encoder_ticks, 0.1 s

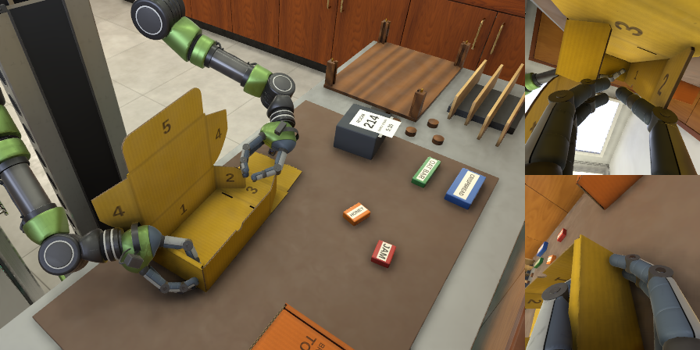R joints 0 7 48 108 -68 11, 574 -56 46, 73 48 -48, 13 -79 -59, 10, tips 0 -15 143, 12 5 143, -12 20 147. L joints 30 -5 73 78 -60 167, 464 187 90, 22 -94 -26, 93 29 -24, 7, tips 0 13 145, 12 -11 146, -12 -12 147. Torso joints 745. Base. Camera 995 -258 733, -54 49 -68, 67 74 0
2048,2125,2594,3277,1279,2172,10,0,-15,143,12,5,143,-12,20,147,2388,1994,2875,2933,1370,3947,7,0,13,145,12,-11,146,-12,-12,147,745,0,0,2048

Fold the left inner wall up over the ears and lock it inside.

2055,2117,2608,3292,1246,2155,0,0,3,135,12,-4,139,-12,-1,139,2387,1980,2925,2914,1362,3988,8,0,13,145,12,-13,147,-12,-12,147,727,0,0,2048
